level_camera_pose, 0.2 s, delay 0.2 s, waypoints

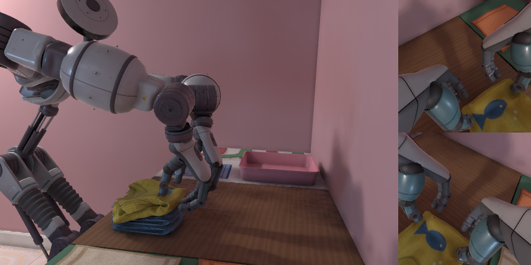R -52 299 958, -47 84 26, 87 49 0, 38, tips 21 29 153, 30 87 155, 6 87 154. L -24 301 1074, -54 84 -5, -80 -49 34, 38, tips 21 -29 153, 30 -87 154, 6 -87 154. Base. Camera 401, 0 14 99, 100 -3 0
R487575489453584526587549500038t500500500i500500500m500500500 L494575519446584495420451534038t500500500i500500500m500500500 B500500500

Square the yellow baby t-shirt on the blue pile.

R490570489453584526587549500038 L497571518446584495420451534038
